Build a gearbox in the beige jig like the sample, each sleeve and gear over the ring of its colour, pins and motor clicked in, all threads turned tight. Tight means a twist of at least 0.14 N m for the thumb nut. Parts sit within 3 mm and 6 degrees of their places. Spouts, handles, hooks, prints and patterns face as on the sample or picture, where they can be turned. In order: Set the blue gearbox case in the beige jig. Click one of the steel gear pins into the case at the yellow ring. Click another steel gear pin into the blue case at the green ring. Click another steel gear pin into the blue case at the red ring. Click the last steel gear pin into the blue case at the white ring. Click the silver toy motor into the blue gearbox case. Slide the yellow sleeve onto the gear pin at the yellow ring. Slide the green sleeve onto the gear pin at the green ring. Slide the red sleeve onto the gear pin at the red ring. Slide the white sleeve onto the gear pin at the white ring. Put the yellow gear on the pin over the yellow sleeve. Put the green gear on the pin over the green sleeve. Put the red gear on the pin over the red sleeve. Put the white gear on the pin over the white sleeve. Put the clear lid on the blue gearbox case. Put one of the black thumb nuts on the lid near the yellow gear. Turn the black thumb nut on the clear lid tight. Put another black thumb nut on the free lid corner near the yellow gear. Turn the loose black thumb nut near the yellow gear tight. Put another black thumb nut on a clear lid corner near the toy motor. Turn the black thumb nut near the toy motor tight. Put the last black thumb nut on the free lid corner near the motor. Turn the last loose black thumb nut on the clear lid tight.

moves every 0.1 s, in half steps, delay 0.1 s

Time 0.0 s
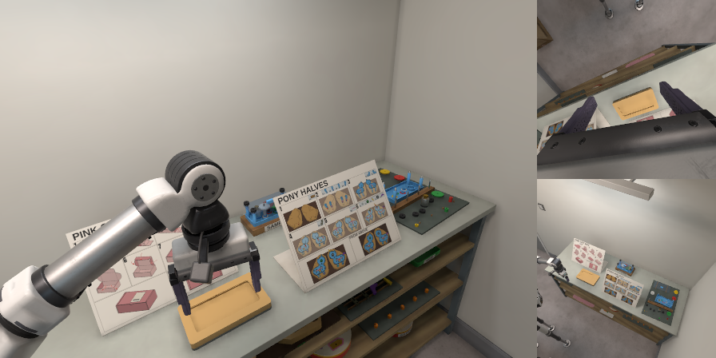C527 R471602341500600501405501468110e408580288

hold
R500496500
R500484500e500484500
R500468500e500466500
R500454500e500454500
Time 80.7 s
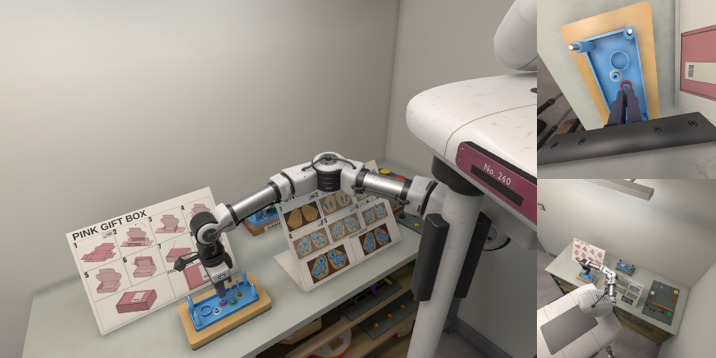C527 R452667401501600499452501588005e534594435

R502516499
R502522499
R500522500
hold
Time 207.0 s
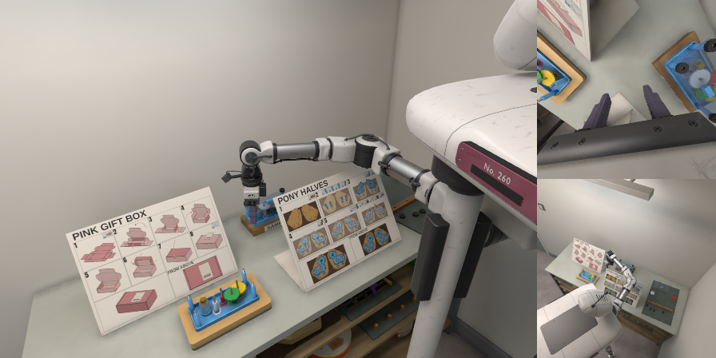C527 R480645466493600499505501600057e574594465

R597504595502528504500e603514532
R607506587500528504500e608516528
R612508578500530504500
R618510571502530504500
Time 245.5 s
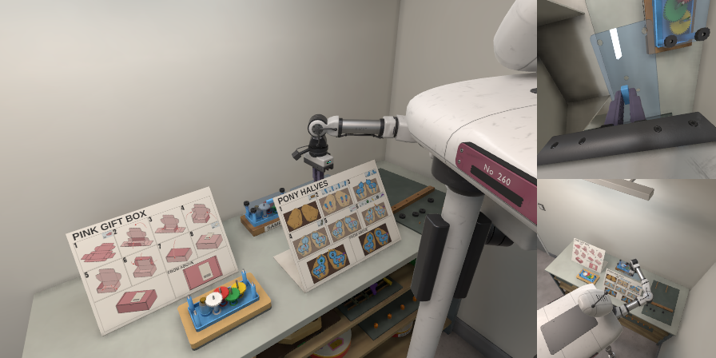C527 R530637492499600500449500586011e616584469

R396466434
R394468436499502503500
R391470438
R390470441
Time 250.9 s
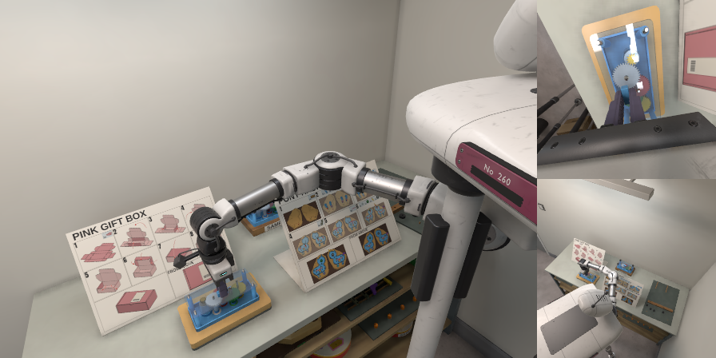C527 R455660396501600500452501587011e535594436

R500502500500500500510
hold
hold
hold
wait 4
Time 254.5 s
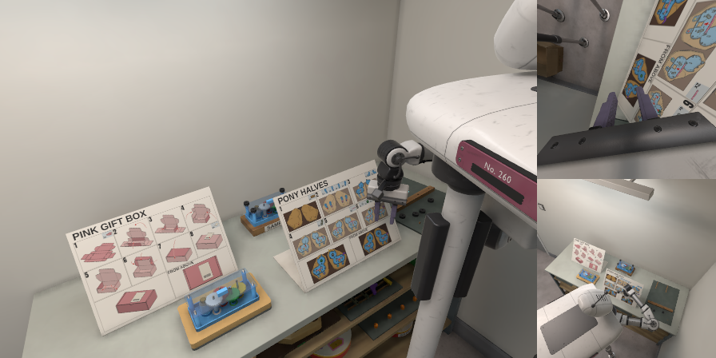C527 R585648449499600500410499544034e676597439

R593510565499486498500
R590512568499486498500
R582518576501486497500
R572522582502486499500e515522470
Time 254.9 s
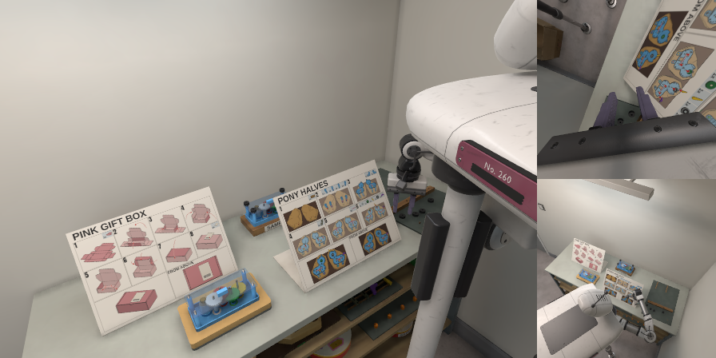C527 R604651463499600499406499535034e686601424

R556528591502486499500e500524496
R540538598500486500500
R528550595500486500500
R520564583502486499500
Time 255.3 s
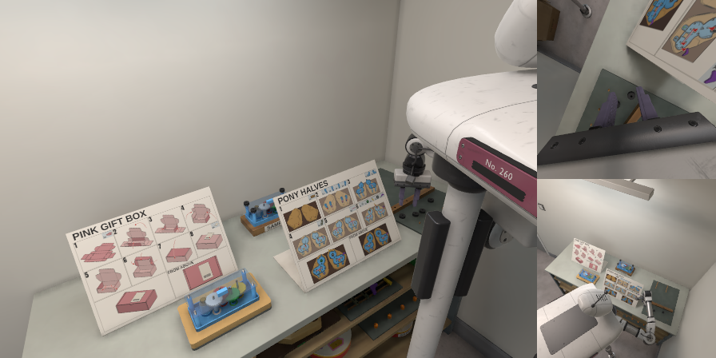C527 R614658482498600499403499526034e685606426

R513564560502490499500
R504554531502494499500
R499536509
R496518502
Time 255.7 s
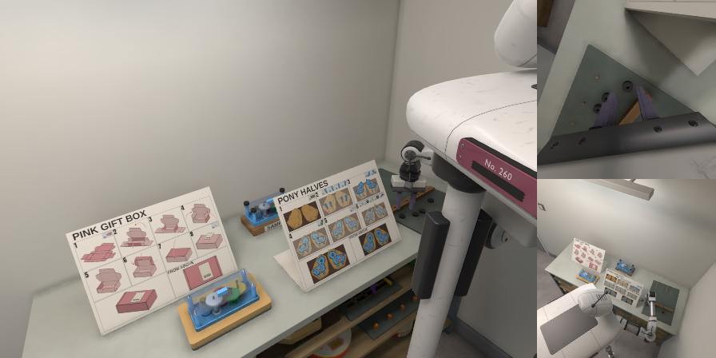C527 R616670490499600499402499521034e683611428

hold
hold
hold
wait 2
R501520502
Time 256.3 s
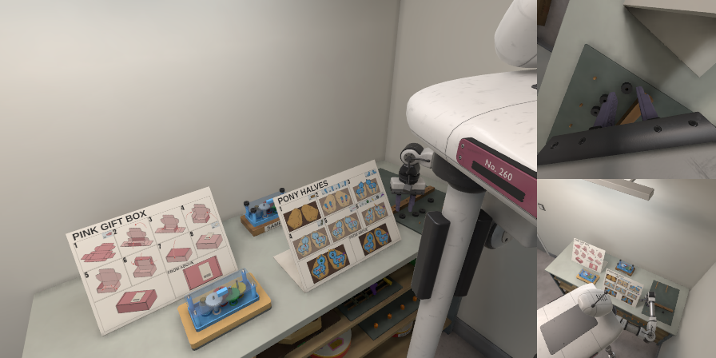C527 R616670490499600500402499521034e683611428

R501540502501500497500
R501544502e494528502
R499534503e496522502
R500518500
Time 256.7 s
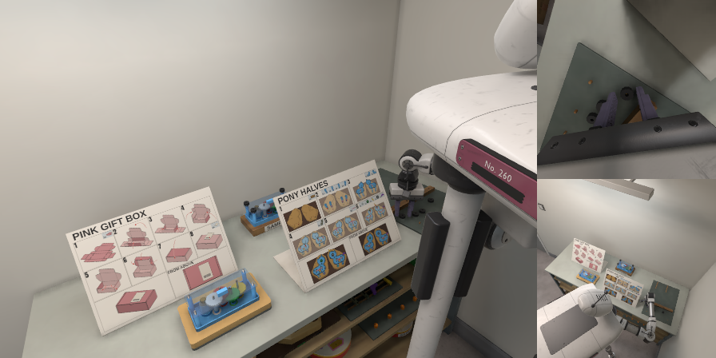C527 R616678491500600500402500521034e682615429

hold
R500500500
R500500500500500500466
hold
R500500500
hold
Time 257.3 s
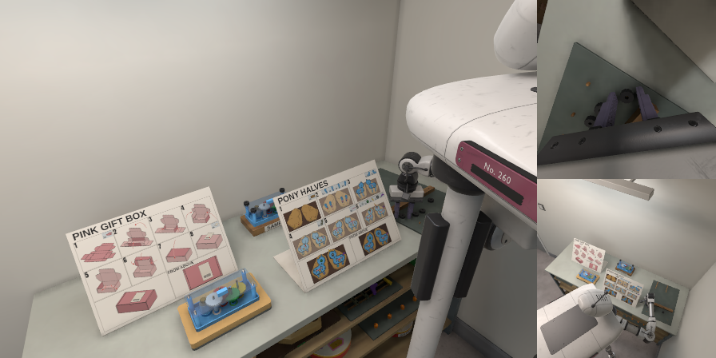C527 R616679490500600500402500521034e682615429

hold
hold
R500498500
R500486500
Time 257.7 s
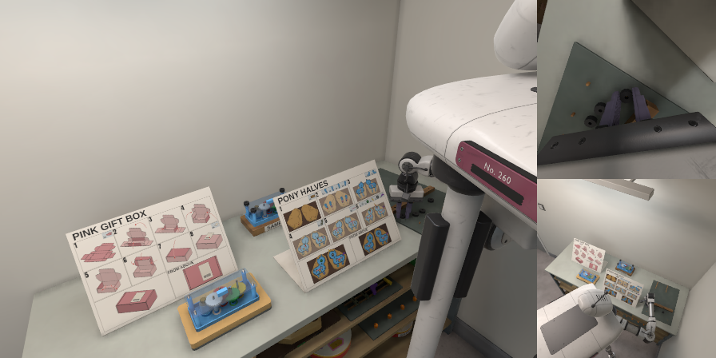C527 R616679491500600500402500521022e682615429

R500472500
R500466500
R500470500
R500482500
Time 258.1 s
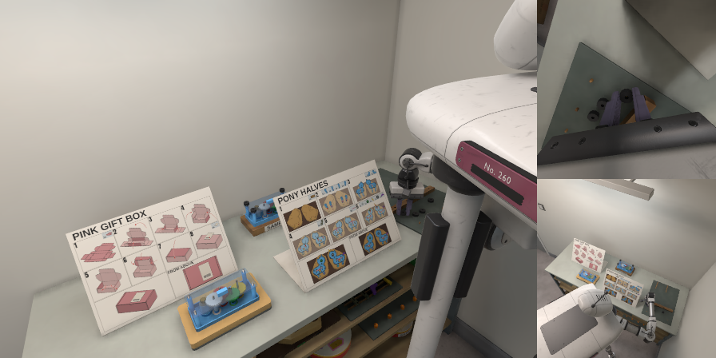C527 R616673491500600500402500521021e682612429

hold
hold
R500500500
R501496497500498500500
R502482484500494500500
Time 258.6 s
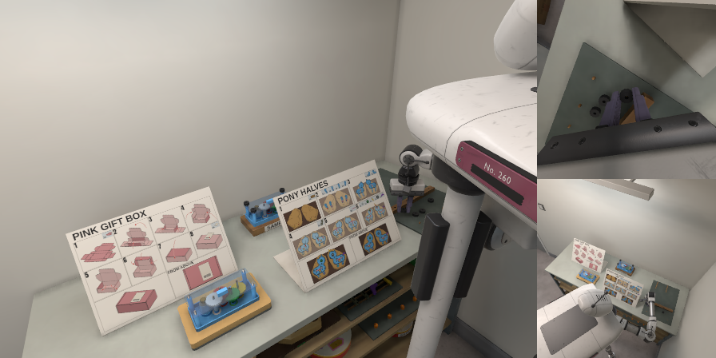C527 R616672490500600500402500521021e683612429

R501464467500486500500
R495444443500478500500
R488432427498474501500e518474471
R474430420498472501500
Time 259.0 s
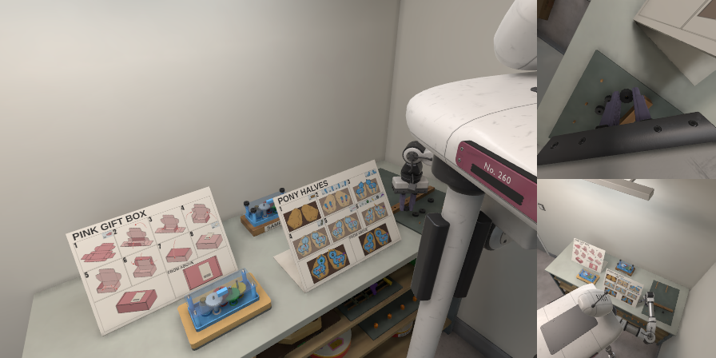C527 R615663482500600501400500509021e686607424

R461434419498470501500
R447440422497470499500
R435448425497470499500
R424458428500470500500
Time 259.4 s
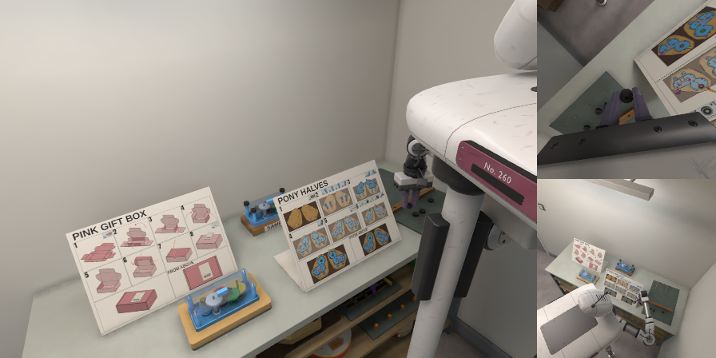C527 R607649466500600500401500488021e686600425

R416464431501470502500
R410470436498470501500
R405476441498470501500
R400482445498468501500
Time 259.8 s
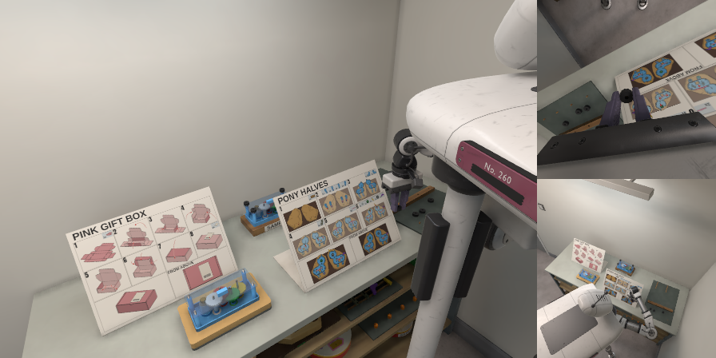C527 R589642452500600500406500467021e676594439

R399486447499468503500
R398490450499470503500
R398492455500470500500
R394494456500470500500
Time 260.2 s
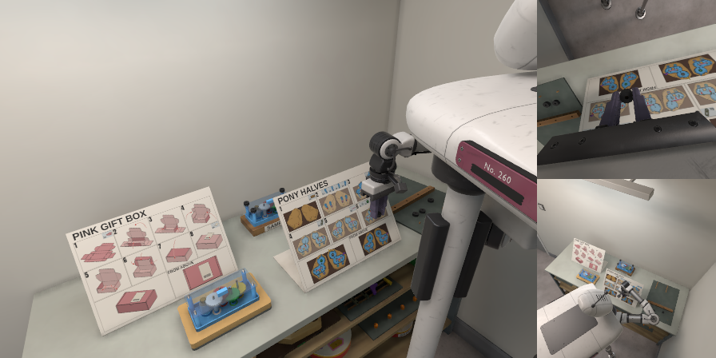C527 R568639441499600500415499447021e654589457

R393498459499470503500
R394500461499470503500
R394500461499470503500
R393500459500470500500
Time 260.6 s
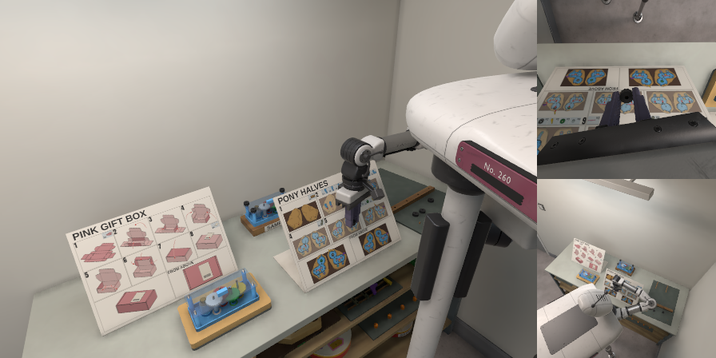C527 R546639433499600499429499430021e626586468

R394500461500470500500
R394500461501470502500
R394502461499470503500
R395502458501470502500
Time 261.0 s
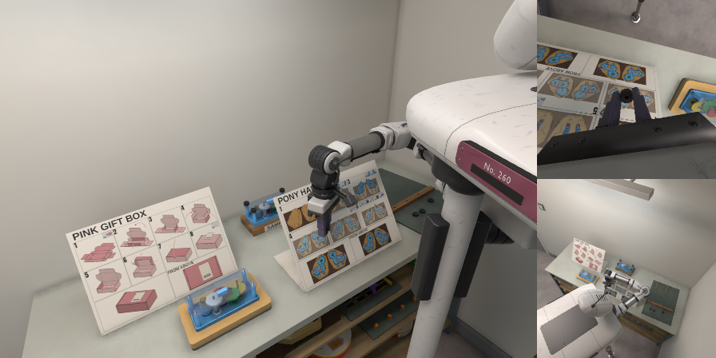C527 R524639424499600499446499416021e599585470

R395502458501470502500
R395504458501470502500
R395504458498470501500
R395506458500470500500
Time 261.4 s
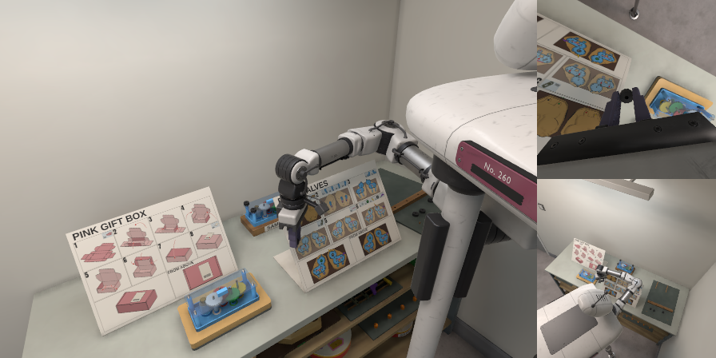C527 R502640415499600499465499406021e575585464

R397512457501470502500
R404526454501470502500
R417540453499472503500
R444552465499476503500
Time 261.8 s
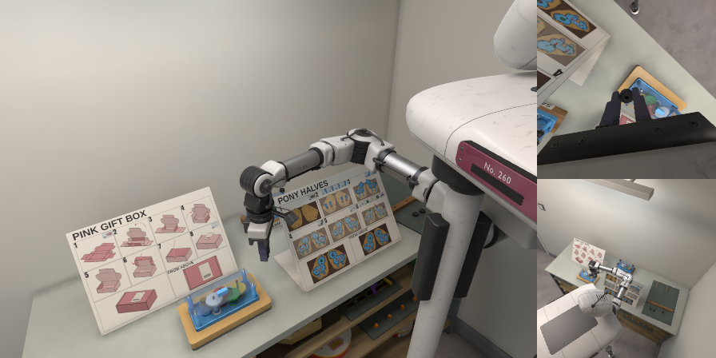C527 R481644406500600499486499401021e555589455

R471554482501482502500
R489544496500490500500
R497530497500494500500
R500520500
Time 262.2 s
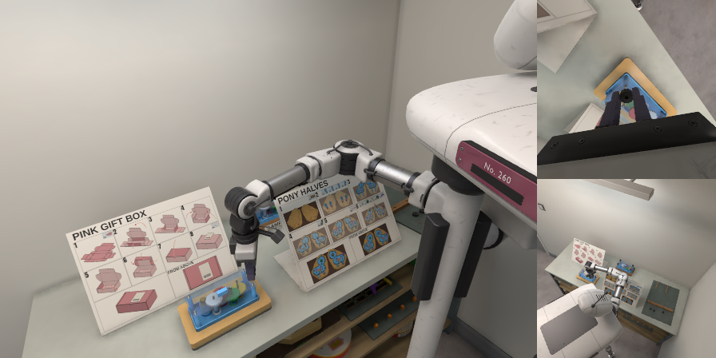C527 R475653402500600498497498400021e551594452

R500516500
R501510502
hold
R500502500
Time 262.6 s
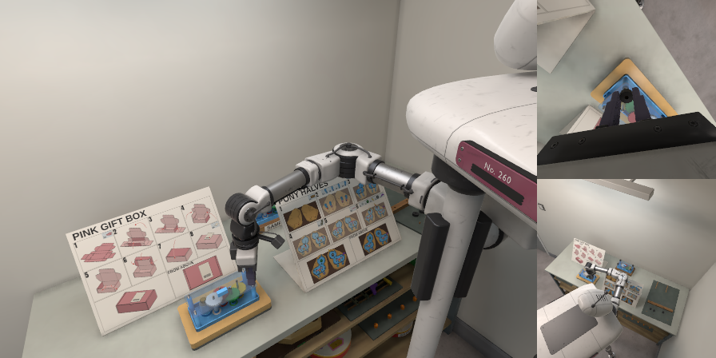C527 R475656402500600499498499400021e551595452

hold
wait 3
R501502502
R501504502
R501504502
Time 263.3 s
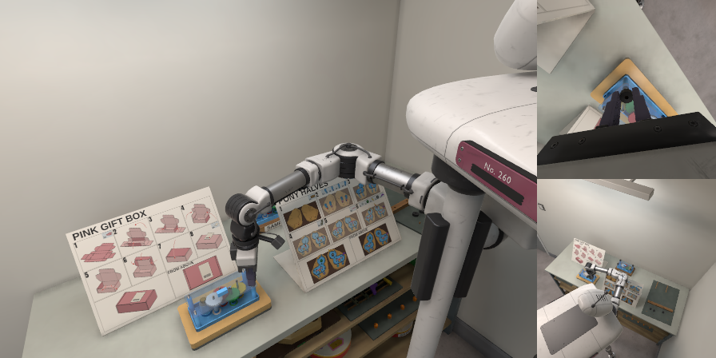C527 R475657402500600499498499400021e551595452

hold
R500502500
hold
hold
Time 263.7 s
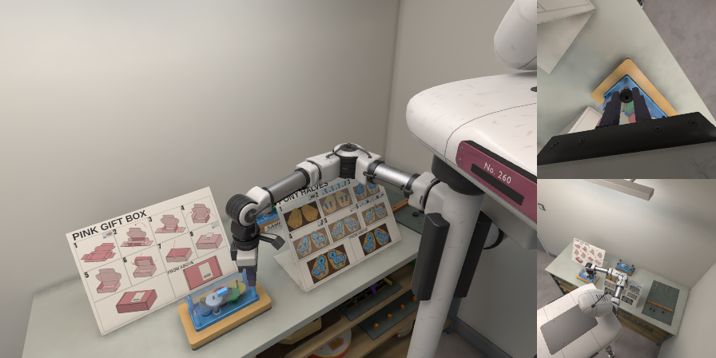C527 R475657402500600499498499400021e551595452

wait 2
R500504500
R498508501
R498510501
R500508500
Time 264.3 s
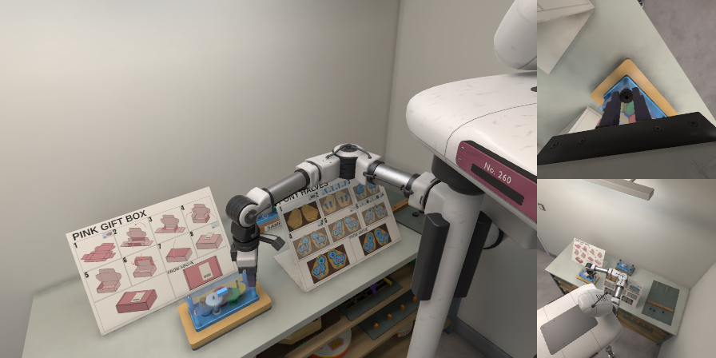C527 R475659402500600499498499400021e551596452

R500508500
R500508500
hold
hold
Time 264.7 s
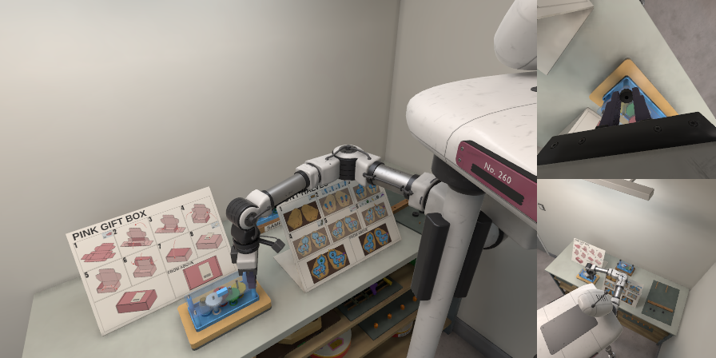C527 R475660402499600499498499400021e551596452

R500504500500546500500
R500504500498592501500
R500504500497614499500e500502500
R500504500497616499500
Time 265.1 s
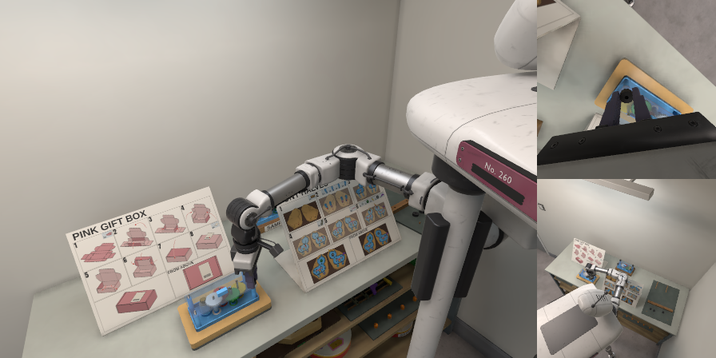C527 R475660402499600499458499409021e551596452

R500504500497616499500
R500504500497616499500
R500504500498616501500
R500504500498618501500
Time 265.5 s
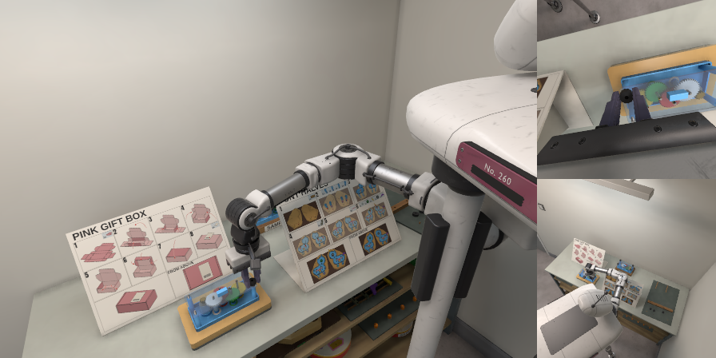C527 R475660402500600499405500468021e551595452

R500504500498618501500
R501504502496616502500
R501504502496616502500
R501504502497616499500e503502503
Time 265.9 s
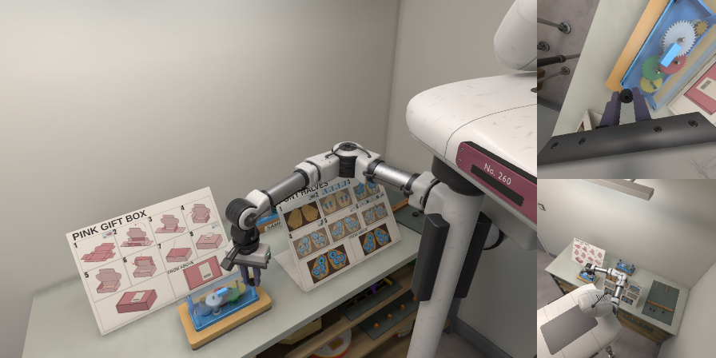C527 R475660402499600499412500548022e551593452

R501502502497616499500
R501502502497618499500
R501502502499618498500
R500502500499616498500
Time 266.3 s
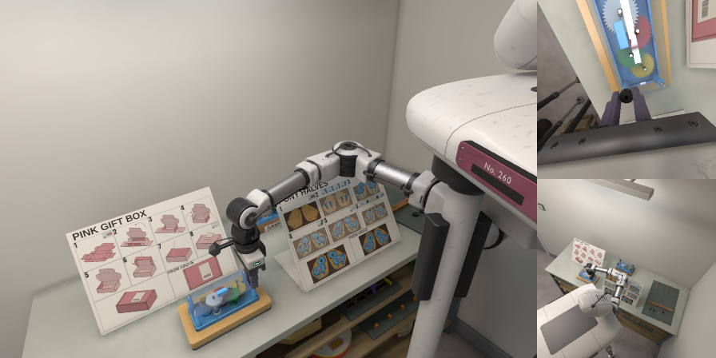C527 R475660402499600499477501597021e551593452

R500502500497614499500
R502502499497614499500
R502502499497616499500
R502502499497616499500
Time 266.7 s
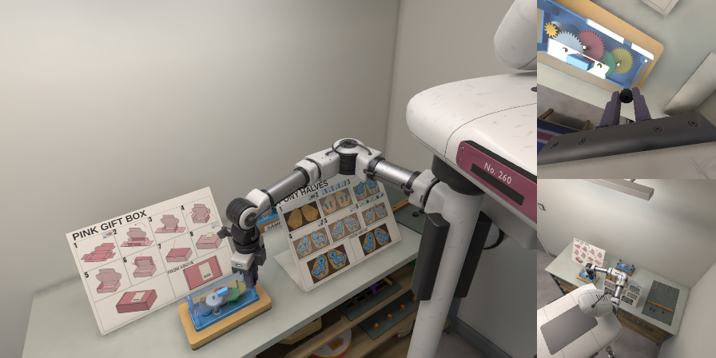C527 R475660403499600499556501583021e551590452

R502502499497616499500
R502502499497614499500
R502502499498614501500
R502502499498616501500
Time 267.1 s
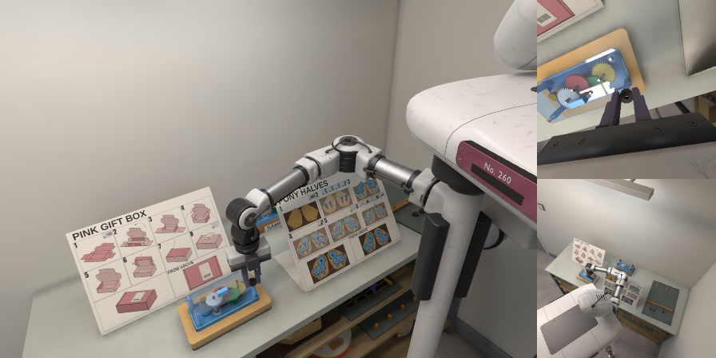C527 R475660403500600499599500516021e551588451

R500502500496616500500
R500502500496608500500
R500502500498570501500
hold
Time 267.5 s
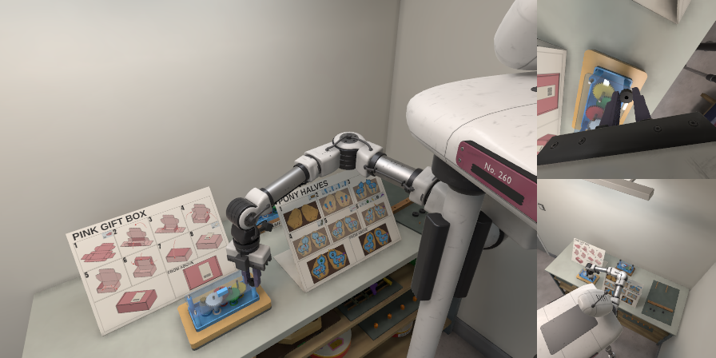C527 R475660402499600498581499442021e551585451

hold
hold
R500502500500500500510
R500502500500500500508
hold
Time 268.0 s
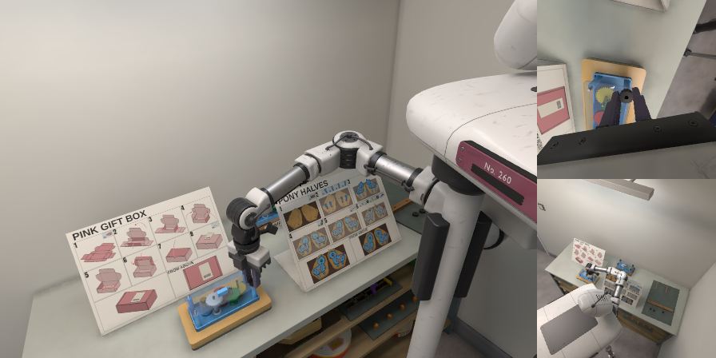C527 R475660402499600498578499437021e551585451

hold
hold
hold
R500500500500474500500
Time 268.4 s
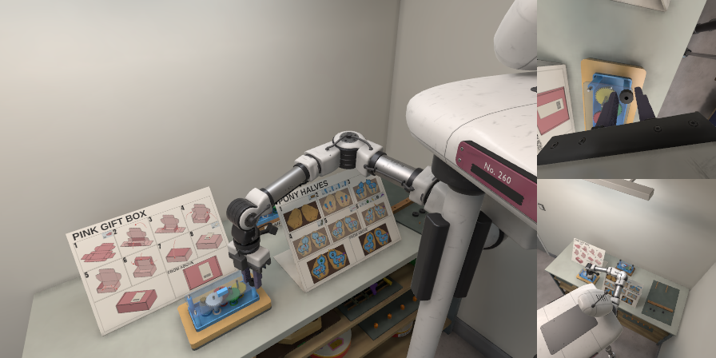C527 R475660402499600498578499437029e551585451

R500500500500430500500
R500500500503398501500e499516503
R500500500503388501500
R500500500503386501500
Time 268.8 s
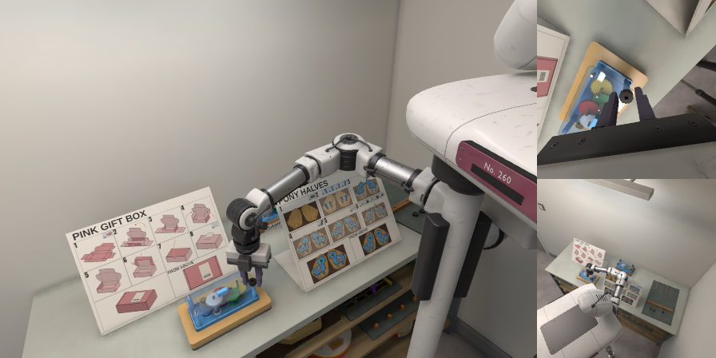C527 R475660402500600499600500495029e551588451

R498498501500386500500
R500500500500386500500
R500500500503384501500
R500500500503384501500
